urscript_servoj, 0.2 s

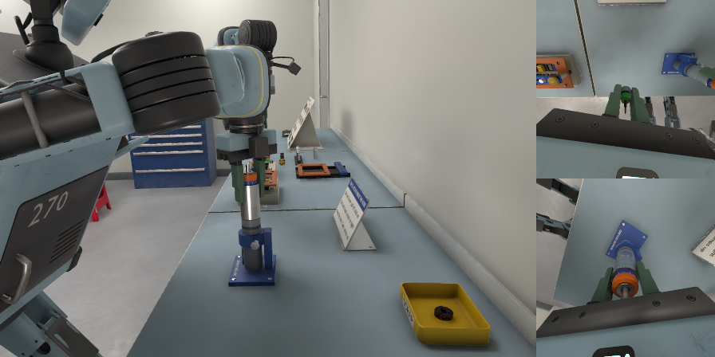R joints 132 -3 -92 87 -77 88 -47, 424 100 170, 0 0 -100, 69 72 0, 38. L joints 145 64 -91 113 111 -106 42, 425 325 275, -1 0 -100, -18 -98 0, 16. Torso joints 380. Base. Camera 543 -631 386, -11 96 -25, 99 10 -4
servoj([2.3034, -0.0471, -1.6114, 1.5200, -1.3401, 1.5360, -0.8207]) # right
rq_move(167) # right
servoj([2.5378, 1.1149, -1.5844, 1.9716, 1.9293, -1.8564, 0.7256]) # left
rq_move(217) # left
set_torso([0.380])
set_base([0.000, 0.000, 0.0000])

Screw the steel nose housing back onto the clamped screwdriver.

servoj([2.3388, -0.0506, -1.6478, 1.5201, -1.3046, 1.5074, -0.3392]) # right
rq_move(254) # right
servoj([2.5387, 1.1139, -1.5838, 1.9706, 1.9300, -1.8572, 0.7261]) # left
rq_move(255) # left
set_base([0.000, 0.000, 0.0001])
